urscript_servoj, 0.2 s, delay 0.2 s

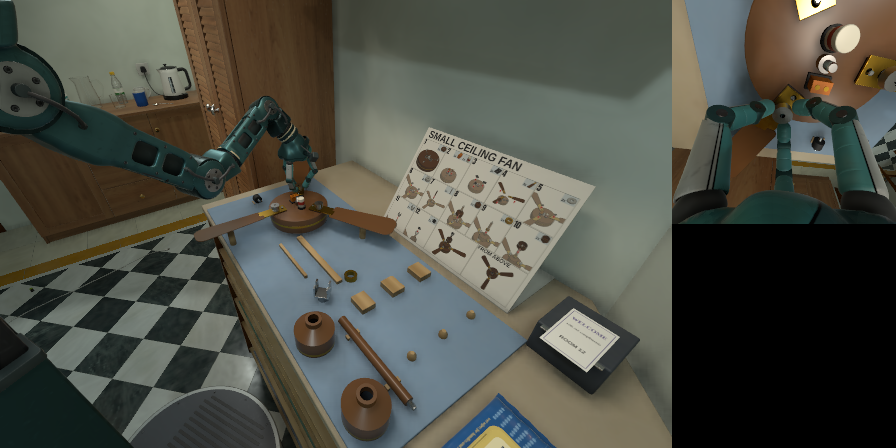R joints 0 40 74 -29 -87 -136, 623 -50 91, -1 0 -100, -65 76 1, 26, tips 0 -22 151, 18 10 151, -19 11 152. Torso joints 701. Base. Camera -99 -572 566, 72 39 -58, 46 -89 -2
servoj([-0.0068, 0.6966, 1.2985, -0.5113, -1.5145, -2.3761])
rq_move(211)
set_thumb([0.000, -0.022, 0.151])
set_index([0.018, 0.010, 0.151])
set_middle([-0.019, 0.011, 0.152])
set_torso([0.701])
set_base([0.000, 0.000, 0.0000])

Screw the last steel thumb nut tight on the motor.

servoj([0.0579, 0.6275, 1.4305, -0.1803, -1.3814, -2.8868])
rq_move(201)
set_thumb([0.000, -0.024, 0.152])
set_index([0.021, 0.012, 0.152])
set_middle([-0.021, 0.013, 0.152])
set_base([0.000, 0.000, 0.0005])
